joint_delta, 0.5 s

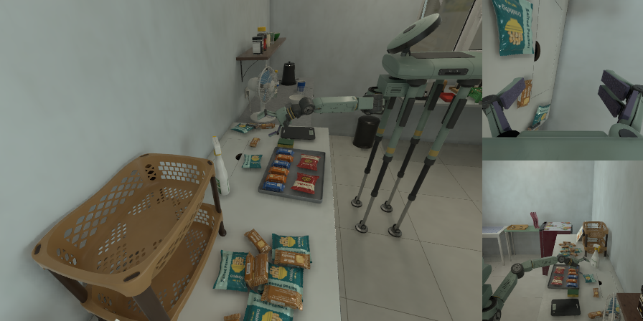R joints -77 112 100 60 51 31 -79, 879 502 1087, 88 16 -45, 43 18 89, 120. Torso joints 619. Base. Camera 669 1585 1627, 26 -79 -56, -96 -26 -7

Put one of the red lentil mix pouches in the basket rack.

R469489542460808680604501 B500500500
